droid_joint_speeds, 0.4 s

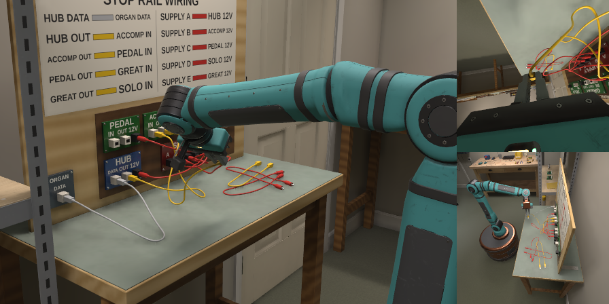R joints 10 -10 111 -50 73 91, 555 -250 1017, 4 -75 -66, 100 5 0, 12. Base. Camera -80 788 1374, 49 -83 -27, -86 -51 1

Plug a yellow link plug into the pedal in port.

[-0.02, -0.06, -0.05, 0.16, -0.44, -0.61, 0.99, 0.000, 0.000, 0.000]
